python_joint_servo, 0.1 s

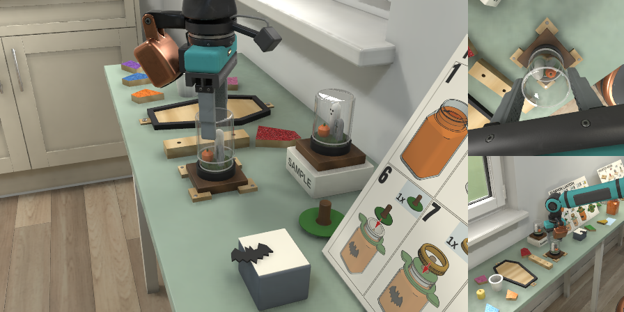R joints 10 3 105 -1 72 -125, 668 -110 101, 1 -1 -100, -91 -42 0, 57. Camera 170 -530 392, 70 54 -47, 61 -79 0
arm.servo_j([0.175, 0.054, 1.827, -0.009, 1.251, -2.178])
arm.gripper.move(0.057)

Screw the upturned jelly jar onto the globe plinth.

arm.servo_j([0.179, 0.047, 1.841, 0.001, 1.231, -2.184])
arm.gripper.move(0.047)
